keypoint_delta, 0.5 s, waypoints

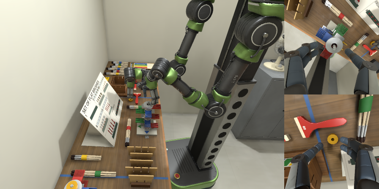R -59 750 1030, 0 100 0, -7 0 -100, 43, tips 0 -31 145, 12 30 147, -12 30 147. L 62 556 728, 0 100 -1, -50 1 87, 69, tips 0 44 145, 12 -43 146, -12 -43 146. Base. Camera 808, 2 59 81, 100 -4 0

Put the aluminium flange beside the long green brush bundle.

R500493500500500501500500501t500500500i500501500m500500499 L499538510501500506502500497t500500500i500500500m500500500 B500500500
